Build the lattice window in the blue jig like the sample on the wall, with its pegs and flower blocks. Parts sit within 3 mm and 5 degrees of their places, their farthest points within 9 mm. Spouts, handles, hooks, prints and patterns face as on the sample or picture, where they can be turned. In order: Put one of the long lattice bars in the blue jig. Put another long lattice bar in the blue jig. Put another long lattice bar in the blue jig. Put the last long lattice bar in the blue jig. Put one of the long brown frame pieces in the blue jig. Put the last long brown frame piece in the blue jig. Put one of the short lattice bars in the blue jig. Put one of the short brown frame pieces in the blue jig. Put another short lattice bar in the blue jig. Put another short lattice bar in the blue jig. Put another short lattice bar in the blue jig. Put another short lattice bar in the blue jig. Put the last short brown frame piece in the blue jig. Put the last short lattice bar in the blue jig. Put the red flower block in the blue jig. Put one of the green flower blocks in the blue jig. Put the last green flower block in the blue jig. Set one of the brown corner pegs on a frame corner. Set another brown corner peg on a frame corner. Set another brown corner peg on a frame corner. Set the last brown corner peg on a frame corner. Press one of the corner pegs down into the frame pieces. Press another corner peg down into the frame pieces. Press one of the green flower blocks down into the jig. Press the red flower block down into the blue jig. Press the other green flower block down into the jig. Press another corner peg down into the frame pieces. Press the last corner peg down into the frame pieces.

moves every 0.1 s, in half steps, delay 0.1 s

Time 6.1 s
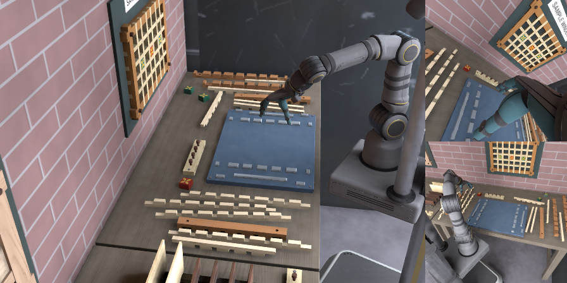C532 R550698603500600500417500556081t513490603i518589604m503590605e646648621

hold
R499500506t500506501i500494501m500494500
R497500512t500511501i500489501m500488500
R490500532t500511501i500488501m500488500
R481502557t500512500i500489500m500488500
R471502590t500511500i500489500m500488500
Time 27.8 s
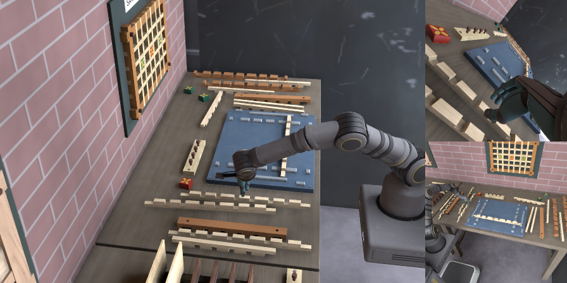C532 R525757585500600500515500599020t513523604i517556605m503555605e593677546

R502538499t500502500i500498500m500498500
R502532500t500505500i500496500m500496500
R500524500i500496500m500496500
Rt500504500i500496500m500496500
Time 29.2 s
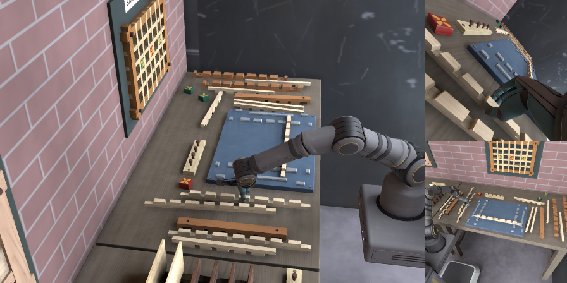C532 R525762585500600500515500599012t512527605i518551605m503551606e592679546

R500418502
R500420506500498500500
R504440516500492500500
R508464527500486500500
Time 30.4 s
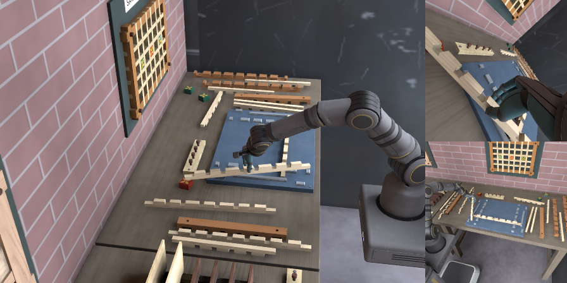C532 R529746605500600500478500598012t512527605i518551605m503551606e603664555

R524500599500446500500
R524500599500446502500
R524500601500446502500
R524500601502446500500
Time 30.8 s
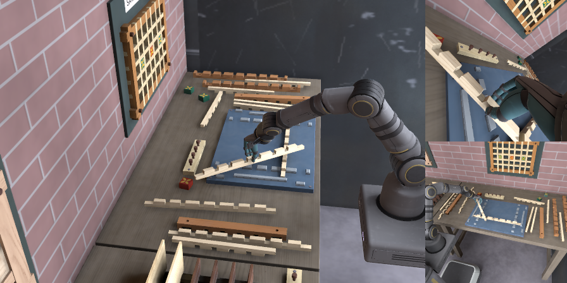C532 R533746623500600499447501585012t513527605i518551605m503551606e608660569

R524500601502446500500
R524498601502448500500
R523498603502448500500
R525498603500448502500
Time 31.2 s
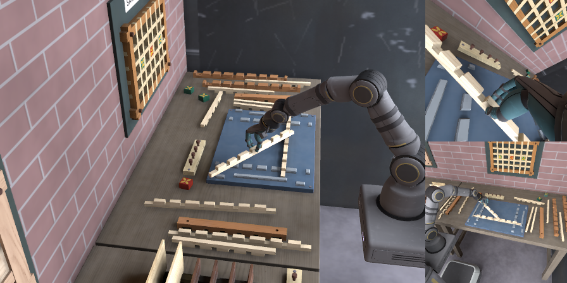C532 R537747638501600500425501566012t512527605i518551605m503551606e615662586

R525496603500446502500
R525496603500446502500
R524494599501448502500
R524496593501452502500
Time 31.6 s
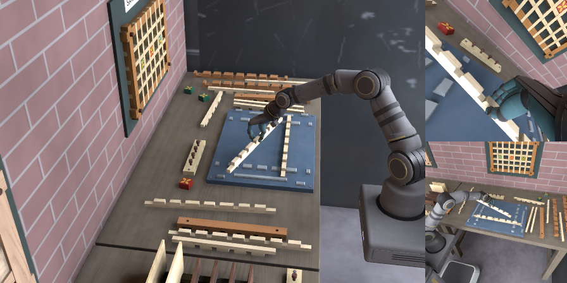C532 R540747652501600500411501546012t513527604i518551605m503551606e621668600

R521504580501458502500
R517514564500466502500
R512532544500478502500
R508546527500486500500
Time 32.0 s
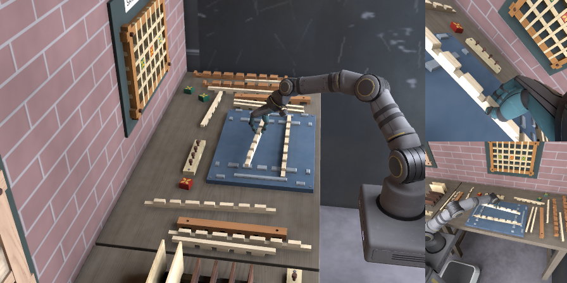C532 R543747666500600500402500521012t512527604i518551605m503551606e626682614

R503546513
R501536504
R500522502
hold
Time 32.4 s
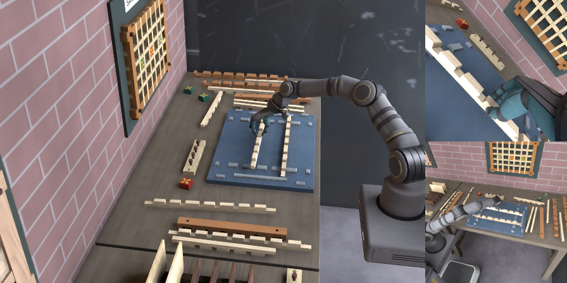C532 R543754669500600500401500517012t512527604i518551605m503551606e625686616

hold
hold
hold
hold
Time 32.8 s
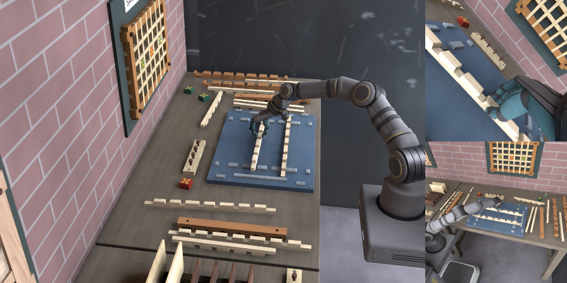C532 R543755669500600500401500517012t512527604i518551605m503551606e625686616

hold
R500500498
Re507502504
hold
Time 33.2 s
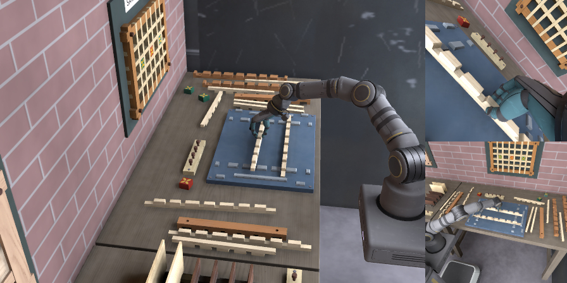C532 R543755669500600500401500517012t513527605i518551605m503551606e625686616

hold
hold
hold
hold
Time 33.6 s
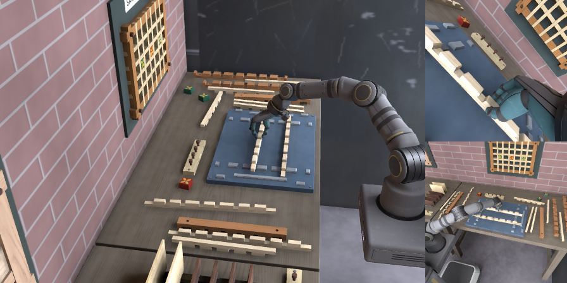C532 R543755669500600500401500517012t512527604i518551605m503551606e626687617

R498502500502500500500
R498502500504498501500
R496504499506498500500
hold
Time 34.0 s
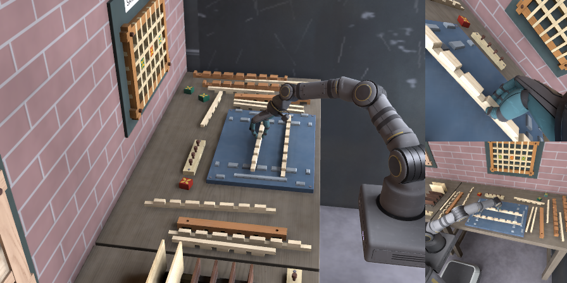C532 R543755669500600502401499516012t512527604i518551605m503551606e626686617

R499504498504498499500
hold
hold
hold
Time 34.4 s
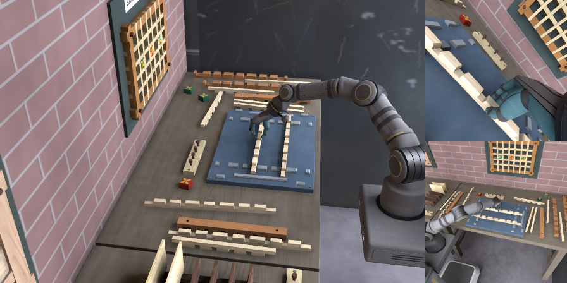C532 R543755668500600504401500516012t512527604i518551605m503551606e626686616

R500502500
R500504502498500500500
R500508500
R500508500
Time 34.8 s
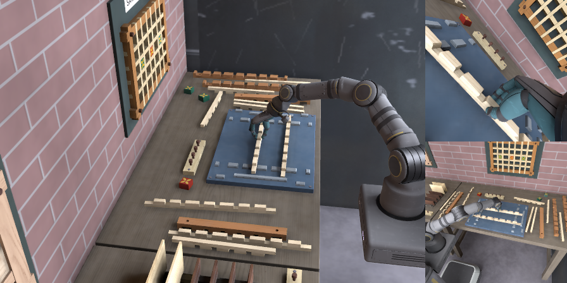C532 R543756669500600503401500516012t512527604i518551605m503551606e626686617

R500512500
R500514500
R500512500
R500510500
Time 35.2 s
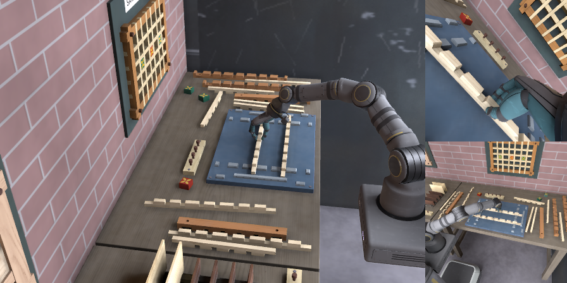C532 R543758669500600503401500516012t513527604i518551605m503551606e626687617

hold
hold
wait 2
Rt500502500i500499500
R500502500t499500500i500499500m500499500
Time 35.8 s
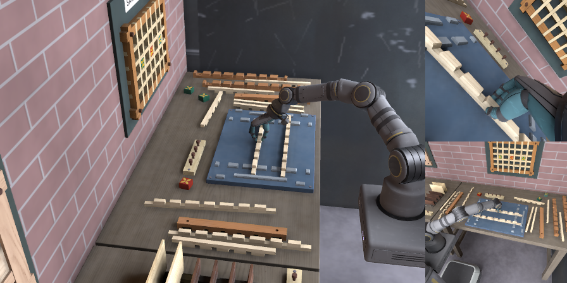C532 R543758669500600503401500516012t512527605i518551605m503551606e625688617

Rt500499500i500501500m500501500
Rt500498500i500502500m500502500
Rt500498500i500503500m500503500
Rt500497500i500504500m500504500
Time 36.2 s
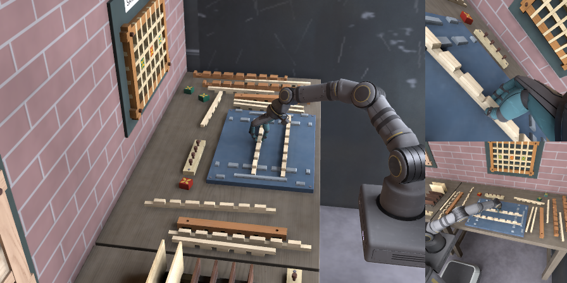C532 R543758669500600503401500516015t512525605i518553605m503552606e625688617

Rm500504500
Rm500502500
hold
hold
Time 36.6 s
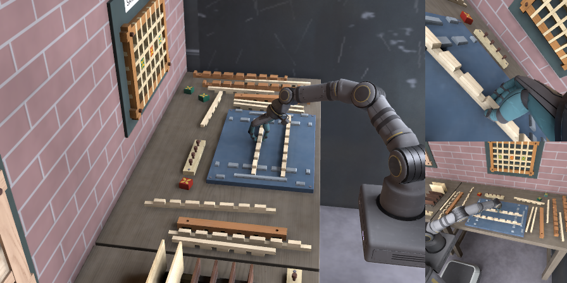C532 R543758669500600503401500516021t512523605i518556605m503556606e625688617

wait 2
R500494500
R500486500
R499470498
R496456493500504500500
R489454477498510500500t501501500i500499500m500499500
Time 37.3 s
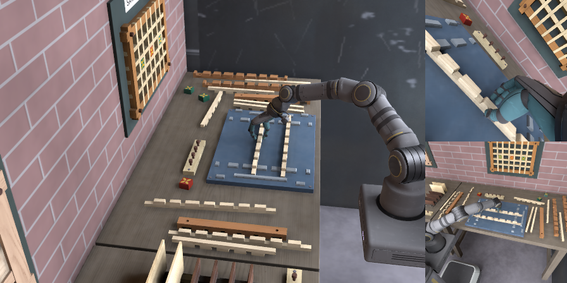C532 R543755668500600503401500516021t512523605i518556605m503556606e626686616

R478466455496520501500
R465482433493532502500
R454492414493540502500
R448498402493548502500
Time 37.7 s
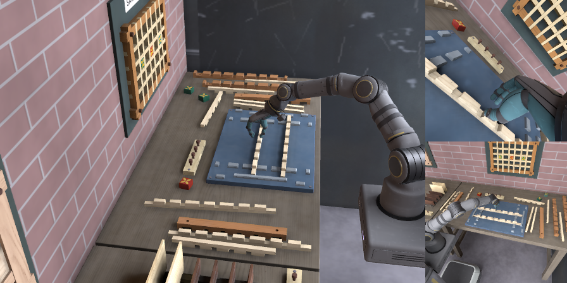C532 R539750659500600500405500530019t513523605i518555605m503555606e623677610

R445500397493550504500
R444500395492552506500
R445500393492552506500
R445498393492552506500
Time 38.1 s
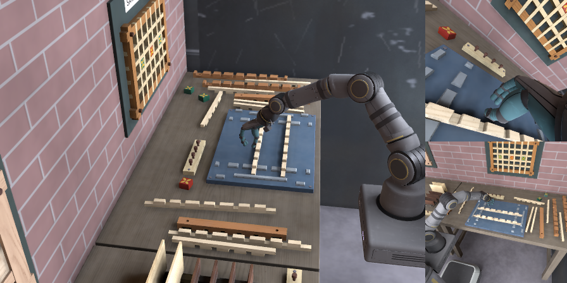C532 R530751643497600496416500554019t513524605i518555605m503555606e614668595

R445498393494552507500
R445498393494552509500
R443498393496552509500
R443496393496552509500
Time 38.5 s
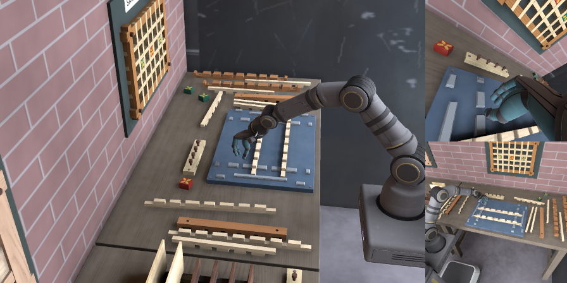C532 R522751626492600494435500576019t513524605i518555605m503555606e603666576

R443496391496552509500
R443496391498552510500
R444498389498552510500
R442500388498552510500
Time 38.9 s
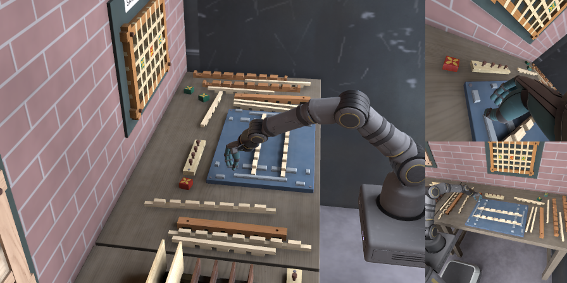C532 R514750611487599494455499589019t513524605i518555605m503555606e598669563

R444502389499552510500
R444510389499552510500
R444522389499552510500
R446532396499550510500
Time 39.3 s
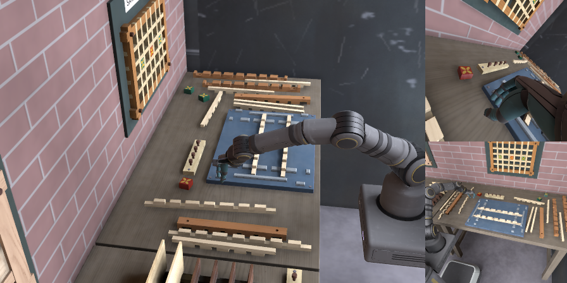C532 R504751592480598498486499599019t513524605i518555605m503555606e591680547

R452538405500544508500
R464532423500536506500
R476522447501524504500
R487512470500514502500
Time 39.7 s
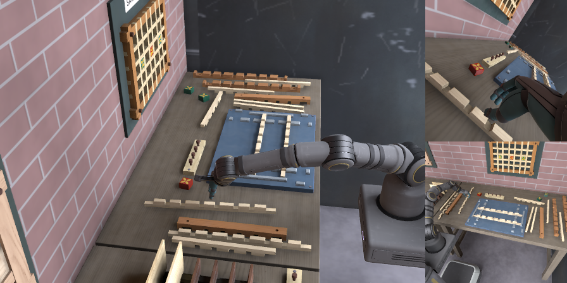C532 R497756578476597504507498600019t513524605i518555605m503555606e585694543

R493504486500506502500
R497502495
hold
hold
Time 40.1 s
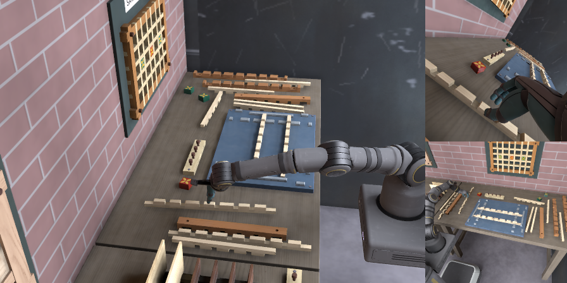C532 R496757577476597504510498599019t513524605i518555605m503555606e585697544

hold
hold
hold
R500500502
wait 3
R500512502
R500522502
R500532502
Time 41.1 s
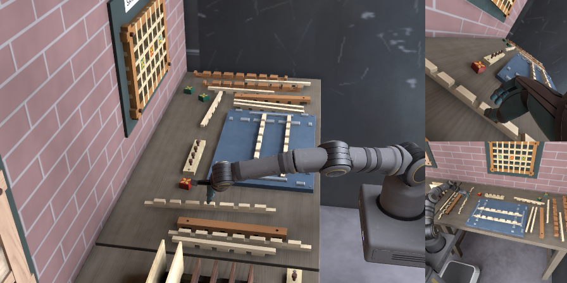C532 R496758577476597504510498599019t513524605i518555605m503555606e584697544

R500534502t500503500i500497500m500496500
R500530502t500506500i500495500m500494500
R500522502i500495500m500494500
Rt500506500i500495500m500494500
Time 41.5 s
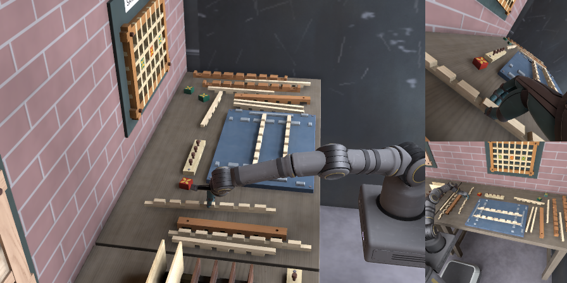C532 R496762577476597504510498599012t513527605i518552606m503551606e584700544

Rt500503499i500499500m500498499
Rt500504498i500498499
hold
Rt500504499
hold
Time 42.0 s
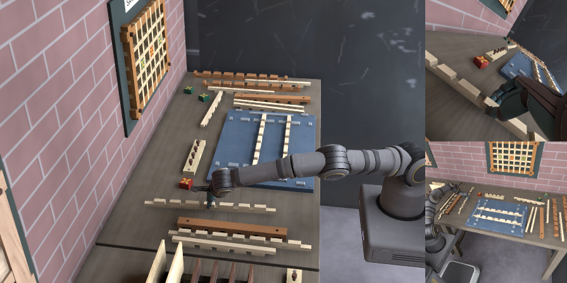C532 R496763577476597504510498599011t513527605i518551605m503551606e584700544

hold
R500492500
R500480500
R500454500
R502430500
R503416503
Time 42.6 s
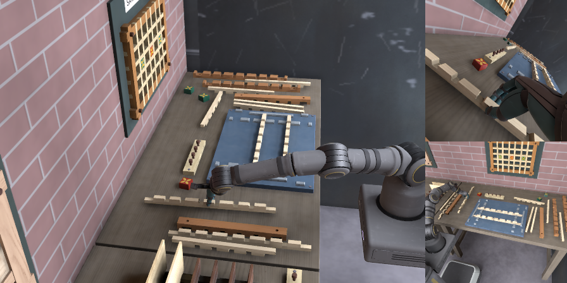C532 R496757577476597504510498599012t513527605i518551605m503551606e584697544

R504418507
R510440517500494500500
R519462530500488500500
R531482547500478500500
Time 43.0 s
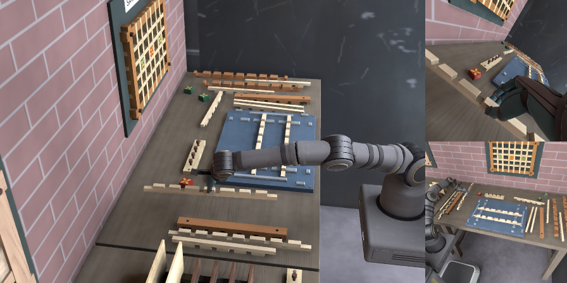C532 R497747579475597503507498600012t513527605i518551605m503551606e587690544

R545492565500468500500
R557498583500460500500
R567500593498454500500
R573502601498450500500
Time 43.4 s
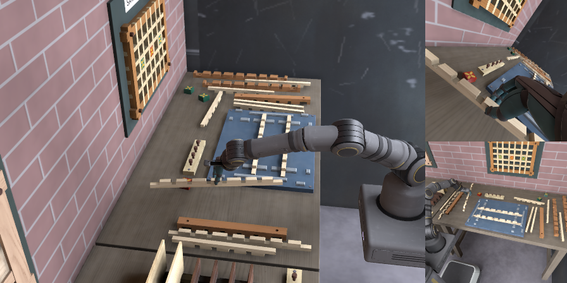C532 R505746590475597498488498599012t513527605i518551605m503551606e594676545

R576502606498450500500
R578502608500448500500
R576504608500448500500
R576502608500448500500
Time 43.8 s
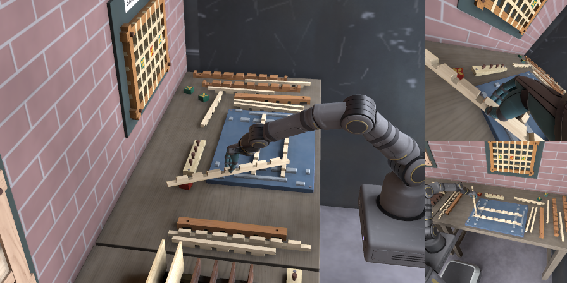C532 R516746607477597491461500592012t513527605i518551605m503551606e602665557

R574500607500448500500
R574498607500448500500
R573496609500446500500e587492646
R573494611500446502500e594508643
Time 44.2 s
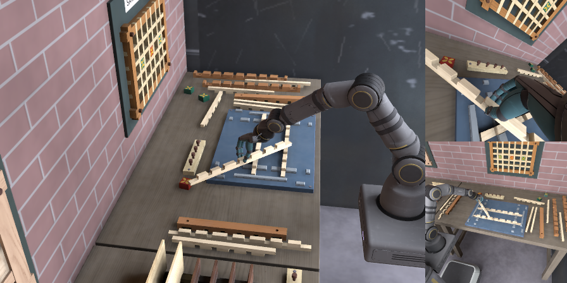C532 R528747624482597484437501578012t513527605i518551605m503551606e612660579

R573492611500446502500e595524638
R573492611500448502500
R573494611500448502500
R575494612499448504500
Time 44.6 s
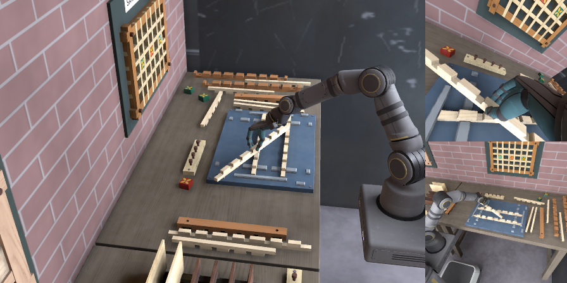C532 R539747641487597480417501556012t513527605i518551605m503551606e626665599

R573496611499448504500
R572498607500450502500
R566500597500452502500
R558508581500460500500
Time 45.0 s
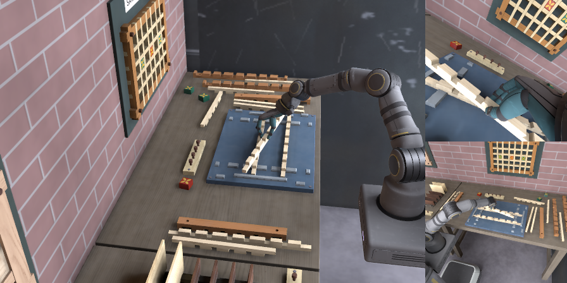C532 R549746656491597476406500535012t513527605i518551605m503551606e633673610

R546518563500468500500
R530534543500480500500
R520546528500488500500
R509546515
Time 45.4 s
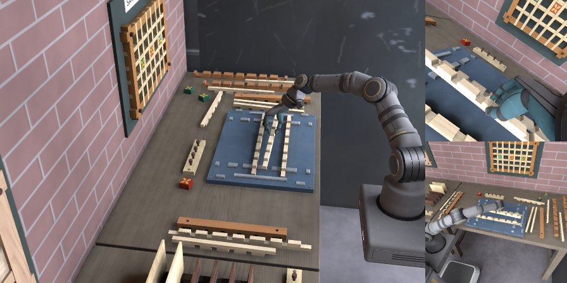C532 R556749665495597475402500519012t513527605i518551605m503551606e634684618

R505536505
R500522500
hold
hold
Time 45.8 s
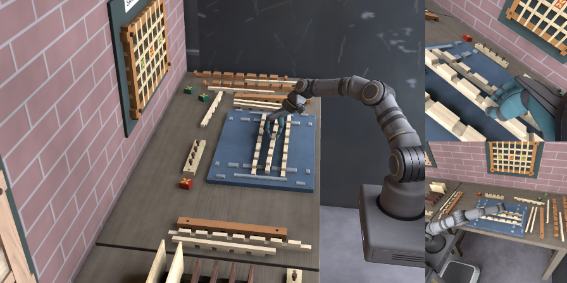C532 R557754667496597475401500517012t513527605i518551605m503551606e634688620

hold
hold
hold
hold
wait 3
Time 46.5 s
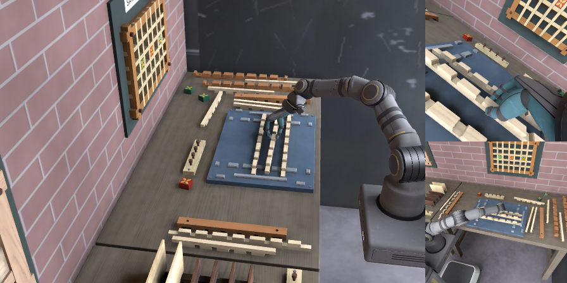C532 R556754667496597475401500517012t513527605i518551605m503551606e634688619

R498502500502498500500
R498502500502496499500
R496502499502494499500
hold
R498502500
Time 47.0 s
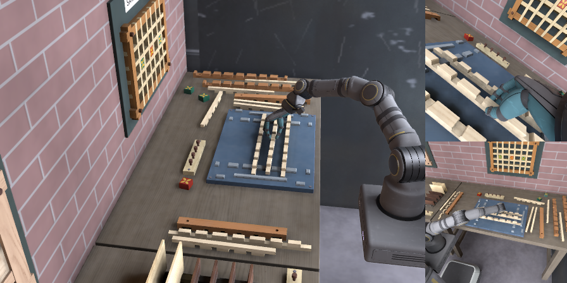C532 R556755667497597476401500515012t513527605i518551605m503551606e633689620

R500502502500498500500
hold
hold
hold
